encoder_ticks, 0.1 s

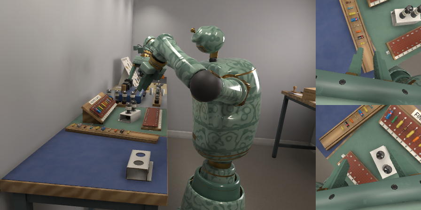R joints 126 53 -85 125 -104 86 3, 461 -131 237, 35 39 -85, 74 -67 0, 83. L joints 114 53 -70 126 -111 97 0, 454 131 237, 34 -39 -85, -74 -67 1, 22. Torso joints 235. Base. Camera 544 1141 421, -15 -96 -24, -99 14 8
3485,2655,1079,3471,866,3027,2079,83,3347,2649,1247,3482,786,3149,2050,22,235,0,0,2048

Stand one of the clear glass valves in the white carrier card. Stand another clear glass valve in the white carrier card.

3486,2649,1078,3470,864,3028,2082,83,3345,2654,1248,3483,789,3147,2046,22,235,-3,-8,2040
